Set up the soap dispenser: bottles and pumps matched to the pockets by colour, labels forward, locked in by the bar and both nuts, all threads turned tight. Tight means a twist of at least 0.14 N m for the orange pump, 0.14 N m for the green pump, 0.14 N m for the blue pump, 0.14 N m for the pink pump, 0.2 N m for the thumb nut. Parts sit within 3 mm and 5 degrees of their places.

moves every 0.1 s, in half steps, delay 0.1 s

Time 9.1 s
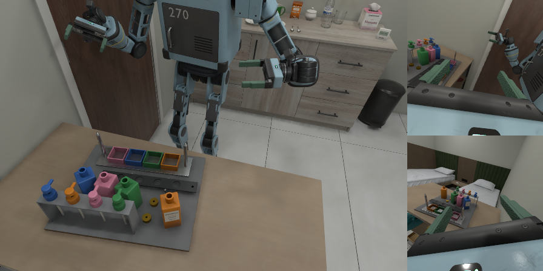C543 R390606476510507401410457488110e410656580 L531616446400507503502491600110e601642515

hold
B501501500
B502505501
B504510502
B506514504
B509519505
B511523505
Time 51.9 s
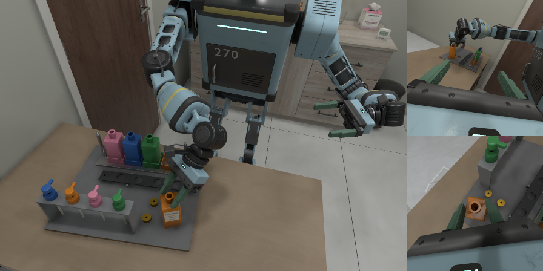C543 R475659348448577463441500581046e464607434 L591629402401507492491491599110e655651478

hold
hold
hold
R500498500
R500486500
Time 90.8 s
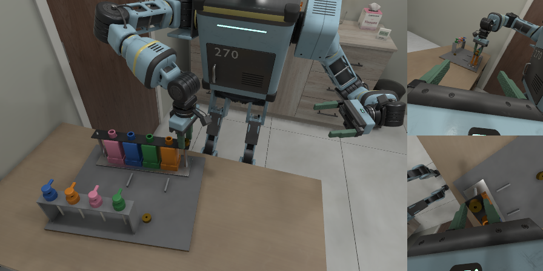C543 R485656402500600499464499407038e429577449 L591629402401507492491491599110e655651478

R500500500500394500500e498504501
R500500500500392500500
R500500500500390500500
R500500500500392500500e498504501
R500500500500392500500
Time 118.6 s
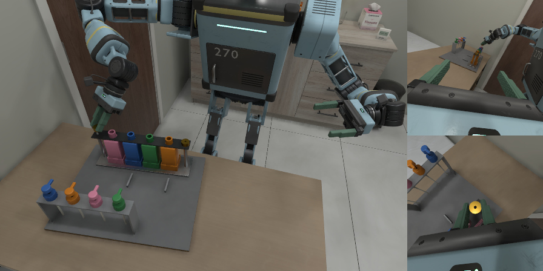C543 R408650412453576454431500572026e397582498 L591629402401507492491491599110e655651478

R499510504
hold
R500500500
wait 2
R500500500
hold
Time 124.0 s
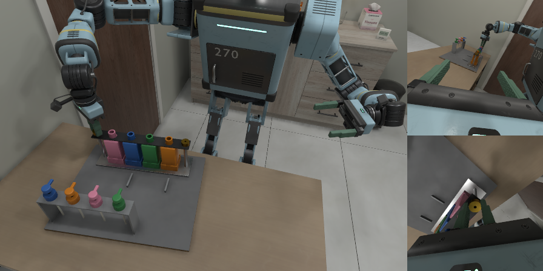C543 R408656413499600499432500573025e400581487 L591629402401507492491491599110e655651478

R500500500499572498500
R500500500499588498500e501492498
R500500500500594500500
R500500500500596500500
R500500500500596500500
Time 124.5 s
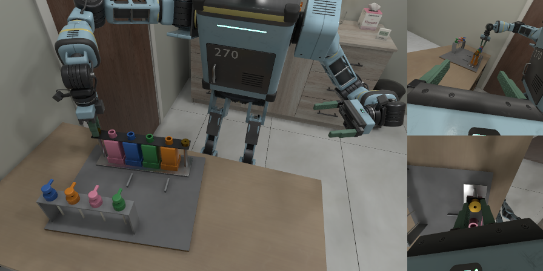C543 R408656413499600499494501600025e401580487 L591629402401507492491491599110e655651478

R500500500500598500500
R500500500498596501500e501492498
R500500500498594501500
R502500499500580500500
R501500498499562498500
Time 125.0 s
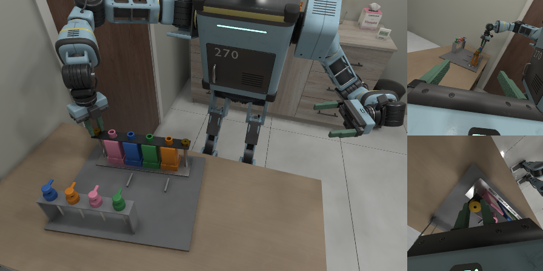C543 R408656413499600499575501566024e401579487 L591629402401507492491491599110e655651478

R499500498499534498500
hold
R499500498500502500500
hold
hold
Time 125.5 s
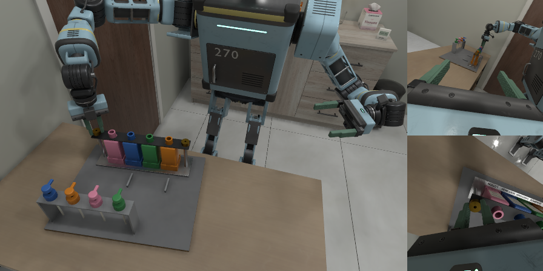C543 R408656413499600500591501541024e401579487 L591629402401507492491491599110e655651478

R499500498500498500514
hold
hold
hold
R501500502500496500500
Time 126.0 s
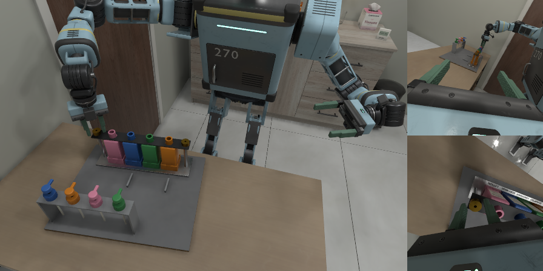C543 R408656413499600499591501542038e401579486 L591629402401507492491491599110e655651478

R501500502500472500500
R500500500500444500500
R500500500500420500500e500500500
R500500500500400500500
R502500499500394500500
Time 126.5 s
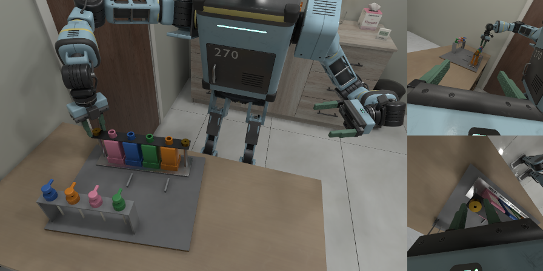C543 R408656413499600499569501573038e401579487 L591629402401507492491491599110e655651478

R500502500500392500500
R500500500500392500500e500500500
R500500500501390502500
R499500498501390502500
R500500500500394500500
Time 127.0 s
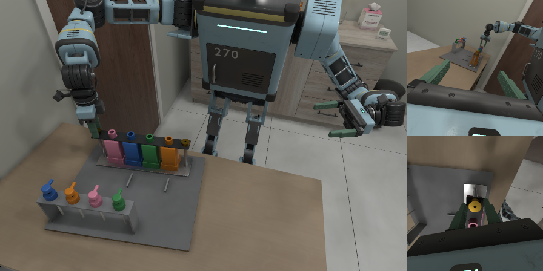C543 R408656413499600499473501596038e401580487 L591629402401507492491491599110e655651478

R500500500500392500500e500500500
R500500500500392500500
R500500500500390500500
R500500500501390502500
R500500500501392502500e500500500
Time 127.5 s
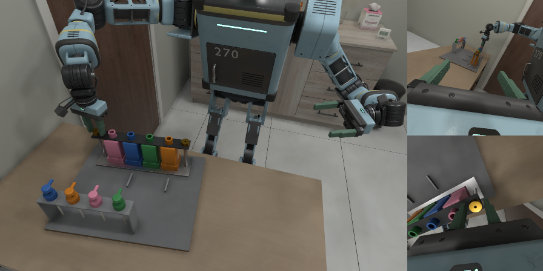C543 R408656413500600499404500527038e400581487 L591629402401507492491491599110e655651478

R500500500502392499500
R500500500502392499500
R500500500500390500500
R500500500500390500500e499498504
R500500500500392500500
